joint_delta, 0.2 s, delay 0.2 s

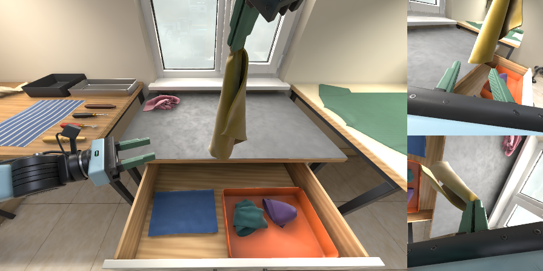R joints 157 21 -73 95 -90 102 -49, 527 -57 571, 55 7 -83, 69 52 50, 2. L joints 134 75 -116 131 44 8 -145, 487 152 331, 47 -87 -14, -88 -47 1, 53. Torso joints 258. Base. Head 0 43. Camera 241 0 611, 73 0 -68, 0 -100 0

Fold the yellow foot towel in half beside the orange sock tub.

R461482550520403549402498 L448493573508544469466500 T501 B500500500
